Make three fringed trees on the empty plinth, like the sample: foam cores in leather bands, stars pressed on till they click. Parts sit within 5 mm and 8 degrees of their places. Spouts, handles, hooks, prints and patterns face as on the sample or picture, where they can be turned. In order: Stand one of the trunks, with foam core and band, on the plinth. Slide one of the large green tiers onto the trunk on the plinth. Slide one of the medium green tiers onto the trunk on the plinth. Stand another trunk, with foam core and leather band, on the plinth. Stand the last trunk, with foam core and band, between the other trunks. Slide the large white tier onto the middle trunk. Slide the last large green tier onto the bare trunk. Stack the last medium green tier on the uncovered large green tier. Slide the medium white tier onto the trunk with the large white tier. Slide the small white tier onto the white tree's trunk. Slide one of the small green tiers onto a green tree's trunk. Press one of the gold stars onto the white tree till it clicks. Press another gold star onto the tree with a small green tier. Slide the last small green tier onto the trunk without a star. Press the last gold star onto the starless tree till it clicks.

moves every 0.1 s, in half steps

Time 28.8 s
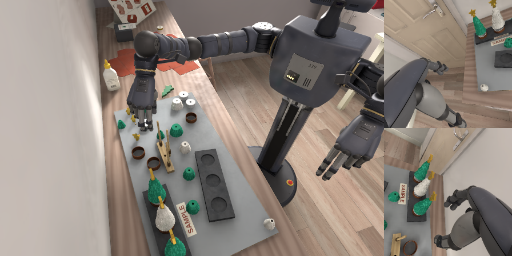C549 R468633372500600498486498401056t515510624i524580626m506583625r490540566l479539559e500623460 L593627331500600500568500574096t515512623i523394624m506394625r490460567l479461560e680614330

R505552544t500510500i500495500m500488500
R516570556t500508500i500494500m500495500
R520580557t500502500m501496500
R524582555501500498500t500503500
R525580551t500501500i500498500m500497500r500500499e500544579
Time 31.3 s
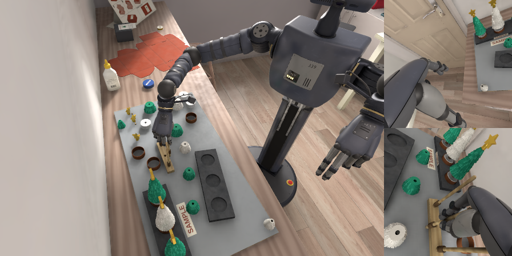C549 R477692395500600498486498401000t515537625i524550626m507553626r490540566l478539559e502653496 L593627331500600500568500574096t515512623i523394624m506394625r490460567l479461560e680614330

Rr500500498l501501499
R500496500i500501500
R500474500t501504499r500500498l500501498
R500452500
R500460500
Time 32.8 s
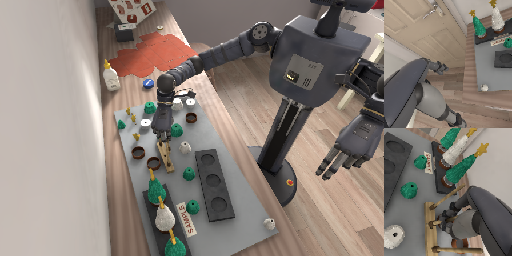C549 R477685395500600498486498401000t514536625i523548625m507554625r490540564l478540557e506663490 L593627331500600500568500574096t515512623i523394624m506394625r490460567l479461560e680614330

Re527546465
Re530544462
Re523532470
R500500500
hold
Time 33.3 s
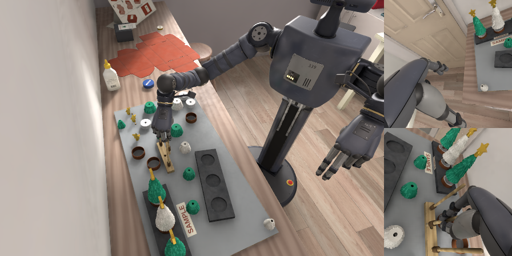C549 R477685395500600498486498401000t514536625i523548625m507554625r490540564l478540557e512673482 L593627331500600500568500574096t515512623i523394624m506394625r490460567l479461560e680614330

hold
hold
R504466514500498500500
R510438532500494500500
R517446562499492502500
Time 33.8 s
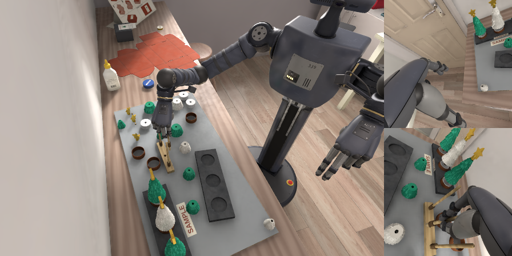C549 R478677400500600498488498401000t514536625i523548625m507554625r490540564l478540557e510670487 L593627331500600500568500574096t515512623i523394624m506394625r490460567l479461560e680614330

R525476587500490500500
R526494602500492500500
R528500603500492500500e521508592
R529502601501490498500e528506593
R529502601501490498500e532502591
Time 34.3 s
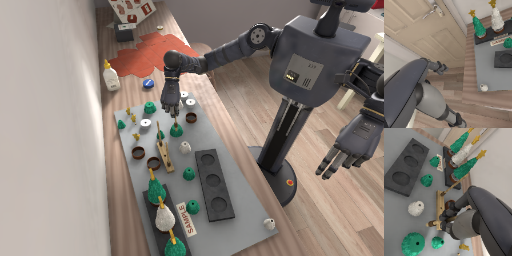C549 R485675424499600497495497400000t514536625i523548625m507554625r490540564l478540557e514671507 L593627332500600500568500574096t515512623i523394624m506394625r490460567l479461560e680614330

R529502601500492500500e538502591
R529506601500492500500e546506582
R528508603501492498500e552510571
R528508603501490498500e558516561
R529512601501490498500e563522549
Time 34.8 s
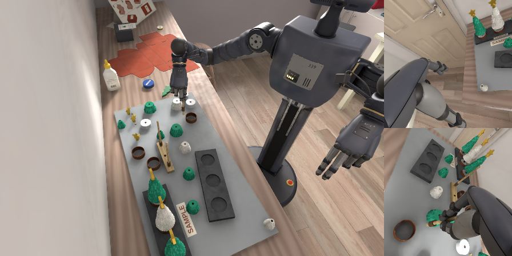C549 R492676451499600497503497400000t514536625i523548625m507554625r490540564l478540557e527674527 L593627332500600500568500574096t515512623i523394624m506394625r490460567l479461560e680614330

R527516600501492498500e568514556
R527520600501492498500e570502563
R527522597500492500500e572490567
R522520585502492501500e563494549
R518516565e549492535
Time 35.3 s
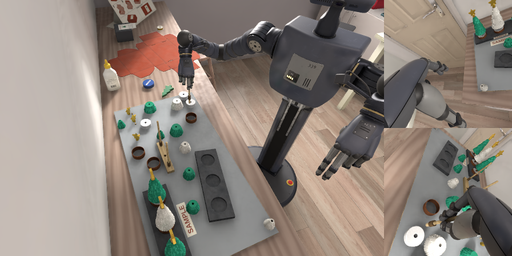C549 R499681476498600496511497401000t514536625i523548625m507554625r490540564l478540557e546675542 L593627332500600500568500574096t515512623i523394624m506394625r490460567l479461560e680614330

R508510536501498498500e527492521
hold
hold
hold
R503510497511500502500
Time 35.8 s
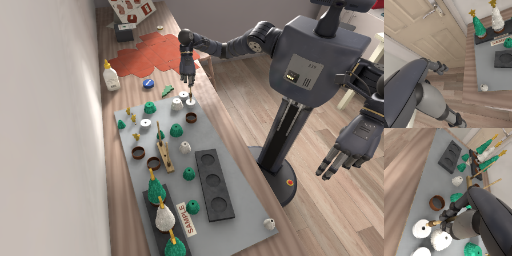C549 R500682480499600497512497401000t514536625i523548625m507554625r490540564l478540557e549675545 L593627331500600500568500574096t515512623i523394624m506394625r490460567l479462560e680614330

R504520495520500504500
R504522495514500502500
R501520498
R500520500500500500500
R500522500
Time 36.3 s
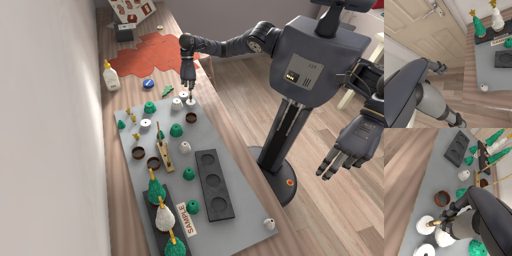C549 R501687480498600506512507401000t514537625i523548625m507553625r490540564l478540557e549673545 L593627331500600500568500574096t515512623i523394624m506394625r490460567l479461560e680614330

R502526501
R500528503
R499524502491500498500
R497520503481500497500
R497522503484500497500
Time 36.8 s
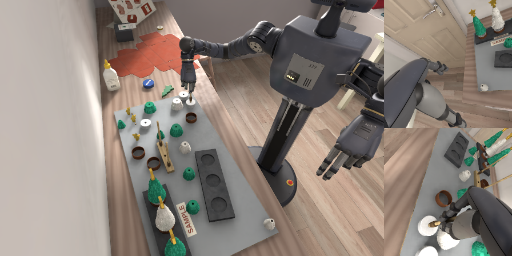C549 R501692480498600500512500401000t514536625i522546624m507553624r490540564l478540557e553676545 L593627331500600500568500574096t515512623i523394624m506394625r490460567l479461560e680614330

R499524502
R500528500
R499532502i501502501m500500501
R496530502
hold
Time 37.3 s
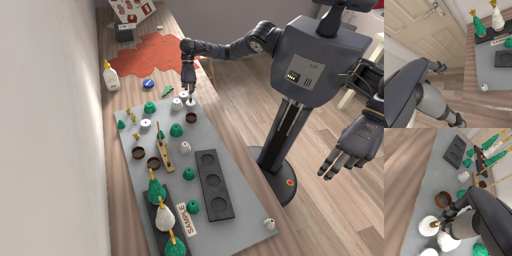C549 R501693480498600498512498401000t515535625i523547625m507553625r490540564l478540557e554677544 L594627331500600500568500574096t515512623i523394624m506394625r490460567l479461560e680614330

R497528503
hold
R497528503
R497532503
R497536503
R497538503
R496542505
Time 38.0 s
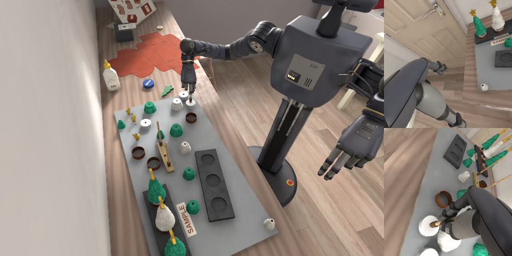C549 R501693480497600498512499401000t515535625i523548625m507553625r490540564l478540557e554677544 L594627331500600500568500574096t515512623i523394624m506394625r490460567l479462560e680614330

hold
hold
hold
hold
R499502502
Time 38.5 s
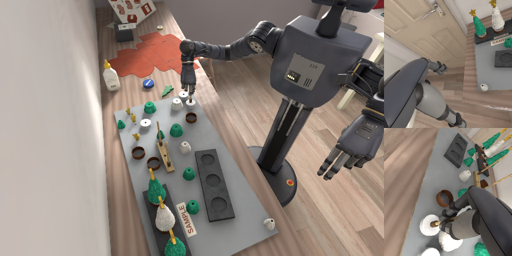C549 R501695480498600498512499401000t515535625i523548625m507553625r490540564l478540557e555678544 L594627331500600500568500574096t515512623i523394624m506394625r490460567l479461560e680614330

R497478500
R495454490496496499500
R500436476497492500500t500503499m499498499
R506446450500486503500
R506466426500478503500
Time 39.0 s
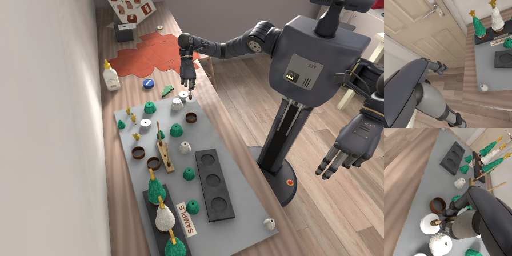C549 R501684475498600498518498402000t515537625i523548625m506554626r490540564l478540557e546674544 L593627332500600500568500574096t515512623i523394624m506394625r490460567l479461560e680614330

R501492413500476503500
R498512414500478503500
R500520426500480503500
R501518443499484502500
R502510470499492502500
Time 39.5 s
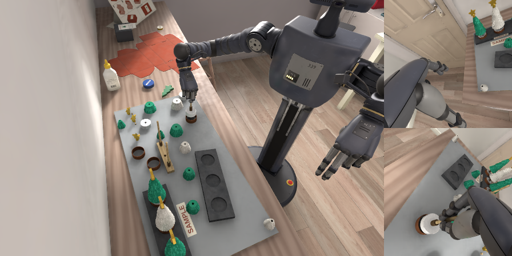C549 R501686454497600498536500407000t515537625i523548625m506554626r490540564l478540557e530666538 L593627331500600500568500574096t515512623i523394624m506394625r490460567l479461560e680614330

R501504490
hold
hold
R503506503504500501500
R505512504509500502500
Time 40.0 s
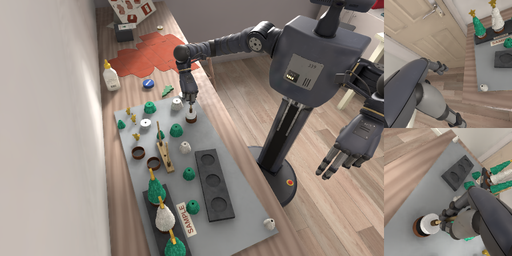C549 R501687453496600500537502407000t515537625i523548625m506554626r490540564l478540557e529666538 L593627332500600500568500574096t515512623i523394624m506394625r490460567l479462560e680614330

R503516503507500501500
R502518501
R500522500
R500526500
R500528500
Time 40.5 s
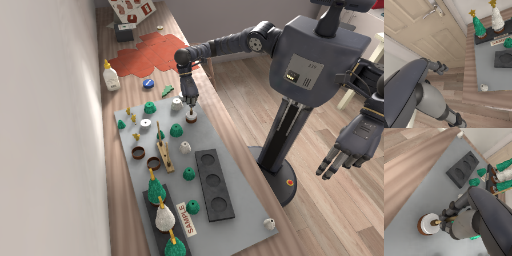C549 R502692454496600502537504407000t515537625i523548625m506554626r490540564l478540557e530667538 L593627331500600500568500574096t515512623i523394624m506394625r490460567l479461560e680614330

R500528500
R500528500
R500526500
R500524503
hold
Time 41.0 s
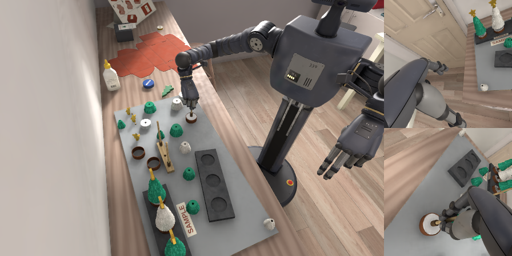C549 R502695454495600502537504407000t515536625i523548625m506553625r490540564l478540557e531668538 L594627332500600500568500574096t515512623i523394624m506394625r490460567l479461560e680614330

hold
hold
R499500502
R498478499
R503462479
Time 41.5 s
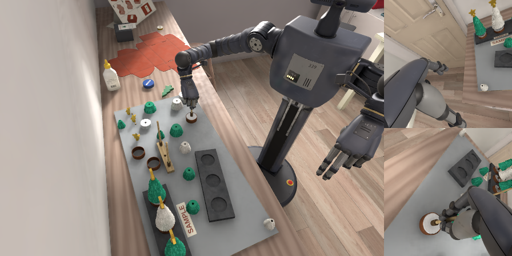C549 R502692453496600502537504407000t515537624i523548625m506554626r490540564l478540557e529666537 L593627331500600500568500574096t515512623i523394624m506394625r490460567l479461560e680614330

R511454454
R521468426
R527484407
R526490399
R525488397e463530402
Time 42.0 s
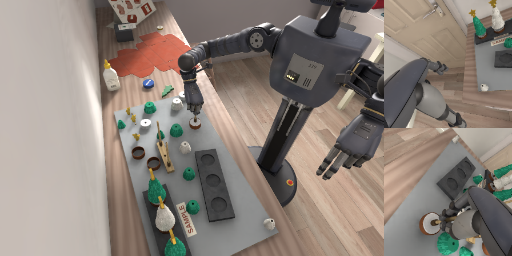C549 R507686434495600503537504407000t515537624i523548625m506554626r490540564l478540557e517664525 L593627331500600500568500574096t515512623i523394624m506394625r490460567l479461560e680614330

R528484397
R530482397
R529486399
R528494397
R526508399
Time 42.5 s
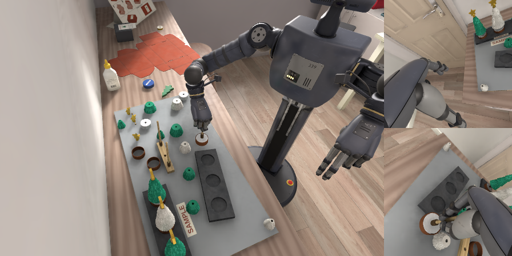C549 R514683407496600503537504407000t515537624i523548625m506554626r490540564l478540557e511671495 L593627331500600500568500574096t515512623i523394624m506394625r490460567l479461560e680614330

R527518404
R522522419
R518518439
R510512467
hold
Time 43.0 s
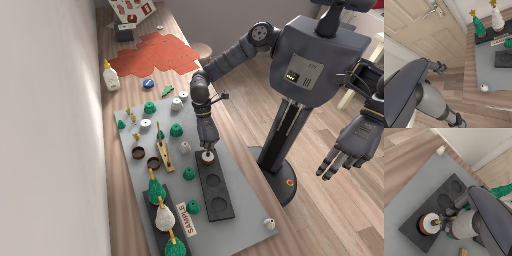C549 R519688387496600503537504407000t515537624i523548625m506554626r490540564l478540557e513674478 L593627331500600500568500574096t515512623i523394624m506394625r490460567l479461560e680614330

hold
hold
hold
hold
hold
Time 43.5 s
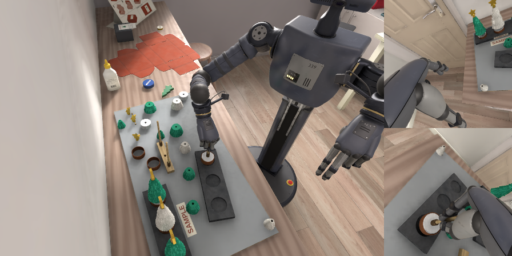C549 R519688388496600502537504407000t515537624i523548625m506554626r490540564l478540557e513674478 L593627331500600500568500574096t515512623i523394624m506394625r490460567l479462560e680614330

R502502504
R503506508
R503514505
R502518501
R500518500
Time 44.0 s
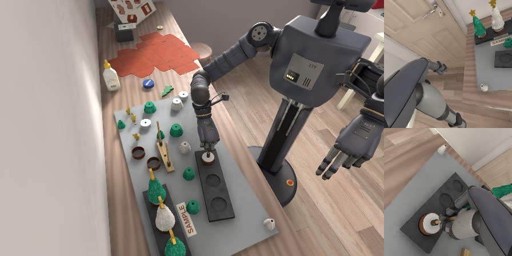C549 R520690388496600502537504407000t515537624i523548625m506554626r490540564l478540557e514675480 L593627331500600500568500574096t515512623i523394624m506394625r490460567l479461560e680614330

R500514500
hold
hold
R499500502t500502500
R500496500t500501500m500499500
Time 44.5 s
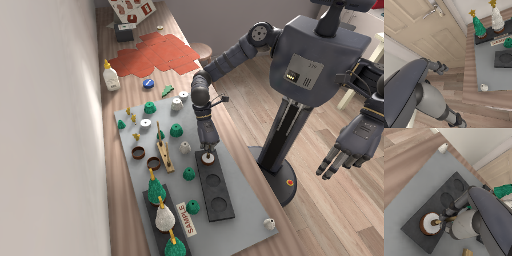C549 R520692389496600502537504407000t515537625i523548625m506554626r490540564l478540557e514676480 L593627331500600500568500574096t515512623i523394624m506394625r490460567l479462560e680614330

R500490500t500499500i500501500m500501500
R500484500t500498500i500502501m500502500
R500470500t500496500i501505501m500504500
R502458501t500496500i501506501m500505500
R502470501t500489500i501518501m500511500r500500501l500500501
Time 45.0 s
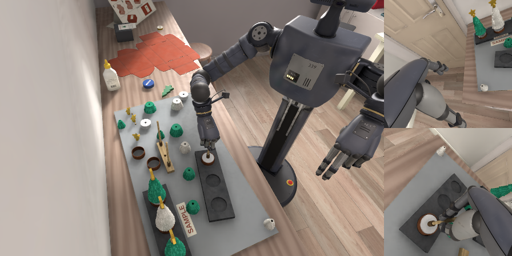C549 R520686389495600502537504407005t515533625i523549625m506558626r490540564l478540557e513673478 L593627331500600500568500574096t515512623i523394624m506394625r490460567l479461560e680614330

R500488500i501519501m500512499r500500502
Rt500493500i500516500
Ri500509499l501500501
hold
hold
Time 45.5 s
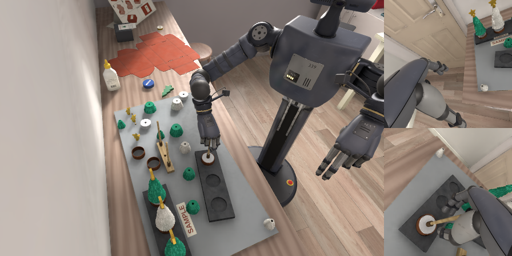C549 R520684389496600502537504407030t515524625i524569626m506570625r490540566l479540559e512673478 L593627331500600500568500574096t515512623i523394624m506394625r490460567l479461560e680614330

R500458500t500498500i500503500m500502501l500499501 L474524499503496505500t500496501i501507501m500504500
R500414500498502499500t500490500i500511500m500510501 L446550498506494511500t500488501i501515501m500512500
R498392499498508496500t500482500i500518500m500518500 L428568498508492512500t500489501i500514501m500512500
R493398505499516492500t500480500i500520500m500520500e483464467 L422574499510490513500t500487500i500511500m500512500
R472432529498524487500 L421576500508490515500t500495500i500504500m500505500
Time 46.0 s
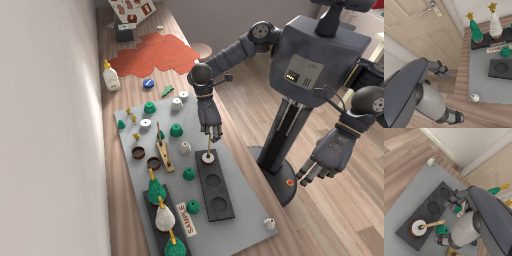C549 R519664389499600501532502405063t515508625i524586626m506586626r490540566l479539560e508665471 L579640331492599506563501578076t515500624i524410626m506407625r490460567l479462560e672620328

R450476555496530483500 L421576500508492515500t500494500i500503500m500505500
R432508576494534482500 L419574502510492516500t500497500i500500499m500501500l500499500
R425524584493534484500 L418574503510490516500t500497500i500501500r500500498l500499499
R424532585493532484500 L419574502508490515500m500503500r500500499l500499500e451542502
R427536582496530483500 L422576499508490515500t500498500i500502500m500502500l500500499e451542505
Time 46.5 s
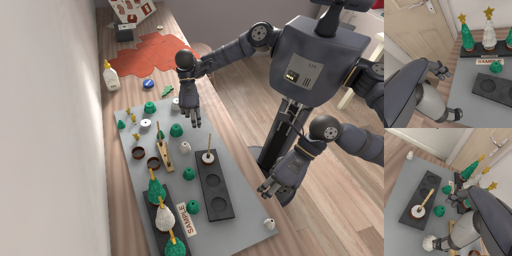C549 R503665407513599494502493400076t514501625i524593626m506592626r490540566l479539560e509668494 L556660332478597513556502583067t515494624i524413625m506411625r490460565l479461559e659632328

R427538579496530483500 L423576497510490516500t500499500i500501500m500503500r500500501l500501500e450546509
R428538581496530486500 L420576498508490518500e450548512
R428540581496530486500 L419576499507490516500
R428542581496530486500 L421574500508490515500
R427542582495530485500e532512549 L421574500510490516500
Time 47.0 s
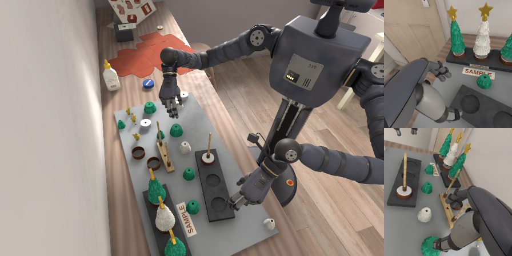C549 R484675429524596484473490404076t514501625i524593626m506592626r490540566l479539560e517671515 L535680332463591519549502587065t515493624i524414625m506413625r490460566l479461559e645644332

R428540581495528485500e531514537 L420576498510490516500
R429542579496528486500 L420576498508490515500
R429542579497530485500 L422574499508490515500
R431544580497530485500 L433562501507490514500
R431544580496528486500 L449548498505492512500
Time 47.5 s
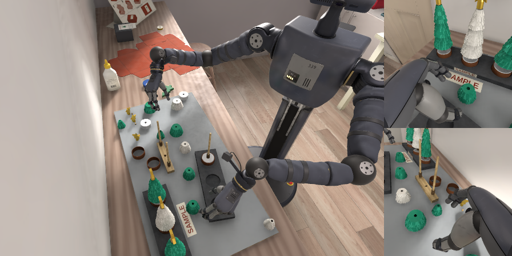C549 R465686450532590471447492416076t514501625i524593626m506592626r490540566l479539560e524674523 L514699332450584523541500591065t515493624i524414625m506413625r490460566l479461559e629657342

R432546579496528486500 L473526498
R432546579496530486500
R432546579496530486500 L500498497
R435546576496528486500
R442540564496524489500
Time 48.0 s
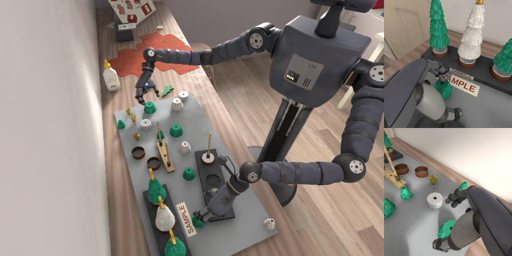C549 R447698471535584458426497433076t514501625i524593626m506592626r490540566l479539560e523672524 L510703332447582523539500592065t515493624i524414625m506413625r490460566l479461559e626659344

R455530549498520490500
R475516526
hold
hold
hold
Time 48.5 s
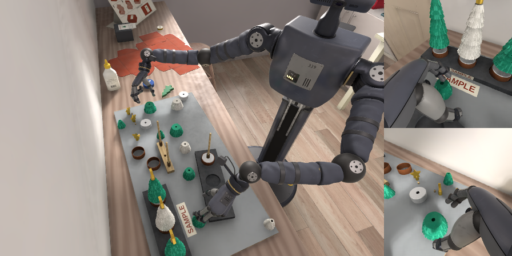C549 R441703477535582454420500440076t514501625i524593626m506592626r490540566l479539560e520670523 L510703332447582522539500592065t515493624i524414625m506413625r490460566l479461559e626659344

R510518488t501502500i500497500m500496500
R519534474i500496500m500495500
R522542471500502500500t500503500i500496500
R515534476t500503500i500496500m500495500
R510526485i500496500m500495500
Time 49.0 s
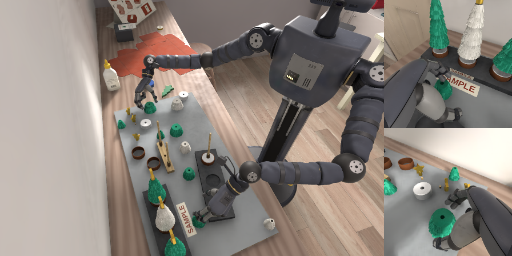C549 R445710472534582454420500440069t515504625i524588626m506587626r490540566l479539560e524676521 L510703332447582522539500592065t515493624i524414625m506413625r490460566l479461559e626659344

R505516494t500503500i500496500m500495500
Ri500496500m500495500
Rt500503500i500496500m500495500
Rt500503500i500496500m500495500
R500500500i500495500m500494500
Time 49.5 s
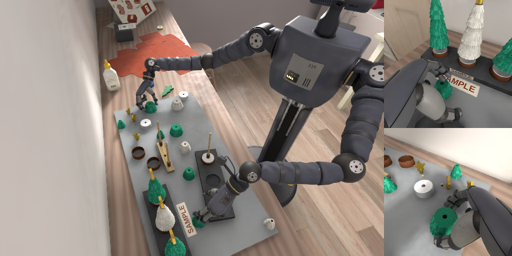C549 R445712471534582454420500440058t515508625i524582626m506579626r490540566l479539560e525677521 L510703332447582522539500592065t515493624i524414625m506413625r490460566l479461559e626659344

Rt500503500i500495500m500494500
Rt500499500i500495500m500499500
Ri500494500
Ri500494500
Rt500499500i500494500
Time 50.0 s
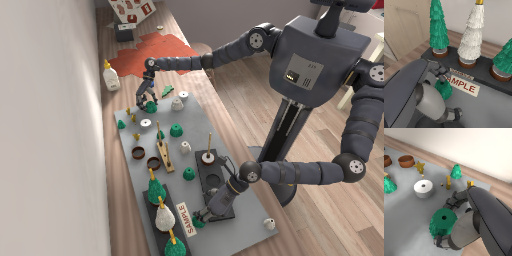C549 R445712471534582454420500440053t515507625i524574626m506577626r490540566l479539560e525677521 L510703332447582522539500592065t515493624i524414625m506413625r490460566l479461559e626659344

Ri500494500
R500496500t500503499i500499499m500498499l500500499 L501500498500498500500
R504474495500498500500r500500499 L509498487500490500500
R510450485t500504500r500500498l500501498 L518498476500482500500e507498495
R530440462500496500500i500499500m500498500 L525500468500476500500
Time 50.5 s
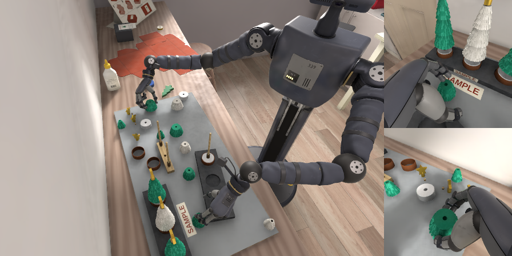C549 R446707470534582454420500440052t515507624i524572625m506576625r490540565l478539558e525676522 L512703329446582519533500594065t515493624i524414625m506413625r490460566l479461559e627659344

R549444437500494500500i500498500 L526500464500472500500
R558450423500492500500 L522500469500474500500
R559454419500492500500 L515500476500482500500
R559456419498494499500 L509500487500490500500
R559456419498494499500
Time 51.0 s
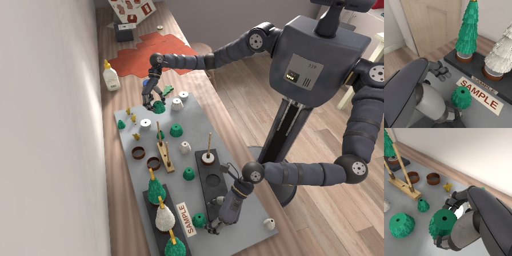C549 R460694451537582457424500435051t515507624i524572625m506575625r490540564l478540557e528678522 L517702322443582508515500599065t515493624i524414625m506413625r490460566l479461559e629660344

R559456419500492500500 L500500500
R561456420500492500500
R561458420498492499500
R559456419498492499500
R558456420500492500500
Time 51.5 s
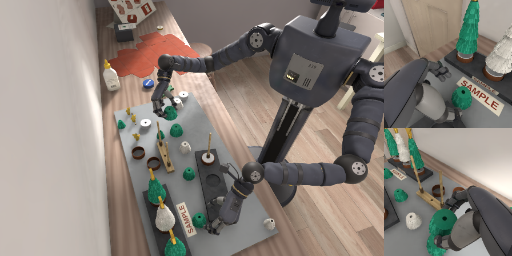C549 R477682429540582459429500430051t515507624i524572625m506575625r490540564l478540557e525679517 L516703322443582508514500599065t515493624i524414625m506413625r490460566l479461559e628660344

R559456419500492500500
R559456419498494499500
R561456420498494499500
R561456420499492502500
R559456419499492502500
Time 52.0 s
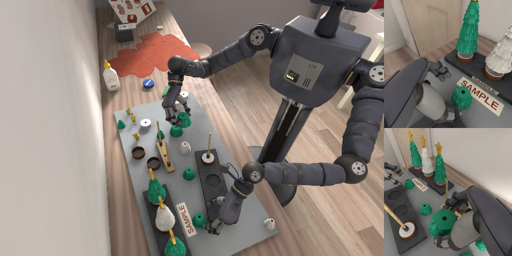C549 R493671407543582462433500425051t515508625i524572625m506575625r490540564l478540557e518678503 L516702322443582508514500599065t515493624i524414625m506413625r490460566l479461559e628660344

R559458419500494500500e483496419
R556458422498494499500
R549464434498494499500
R539472449500494500500
R523484473
